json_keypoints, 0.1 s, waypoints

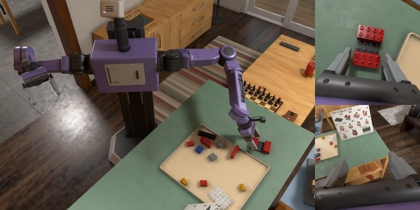R 410 -296 1199, 73 48 -48, 58 -81 7, 94. L 401 656 816, 22 51 -83, 92 -39 0, 74. Camera 1225 213 2033, -67 -4 -74, 0 100 -5
{"right": {"points": [321.7, -353.3, 1256.6, 376.9, -249.7, 1194.3, 442.7, -342.5, 1202.7]}, "left": {"points": [374.6, 594.5, 915.8, 444.5, 637.1, 816.2, 357.9, 674.2, 815.8]}}

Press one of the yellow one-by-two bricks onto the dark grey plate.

{"right": {"points": [321.6, -353.4, 1256.3, 376.7, -249.8, 1194.1, 442.5, -342.5, 1202.5]}, "left": {"points": [394.4, 585.3, 954.2, 460.5, 629.0, 854.2, 380.9, 663.8, 854.5]}}
